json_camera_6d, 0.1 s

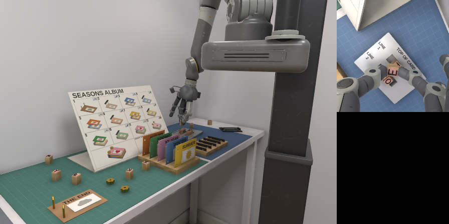R 73 36 1223, -21 96 18, -30 -24 92, 17, tips 0 -22 175, 30 95 176, 0 18 177, -30 98 175. Base. Camera 1176, 1 -98 -20
{"arm": {"position": [0.073, 0.036, 1.223], "rotation": [-0.933, -0.136, -0.334, -0.296, -0.241, 0.925], "gripper": 0.017, "thumb": [0.000, -0.022, 0.175], "index": [0.030, 0.095, 0.176], "middle": [0.000, 0.018, 0.177], "ring": [-0.030, 0.098, 0.175]}, "base": [0.000, 0.000, 0.000]}

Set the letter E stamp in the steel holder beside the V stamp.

{"arm": {"position": [0.083, 0.046, 1.210], "rotation": [-0.773, -0.067, -0.631, -0.607, -0.213, 0.766], "gripper": 0.002, "thumb": [0.000, -0.011, 0.171], "index": [0.030, 0.096, 0.176], "middle": [0.000, 0.002, 0.171], "ring": [-0.030, 0.098, 0.175]}, "base": [0.000, 0.000, 0.000]}
